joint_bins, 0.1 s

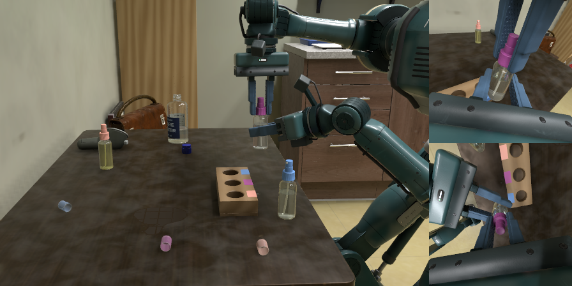R joints 98 17 -87 86 99 -93 169, 471 -15 907, 0 6 -100, 99 -16 -1, 23. L joints 16 15 -29 123 -146 54 -9, 472 -13 860, 63 -72 -29, -76 -65 -3, 32. Torso joints 264. Base. Camera 773 872 1111, -21 -93 -29, -98 22 0

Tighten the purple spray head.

128 128 128 127 128 128 128 86 128 128 128 128 128 128 128 51 128 128 128 128
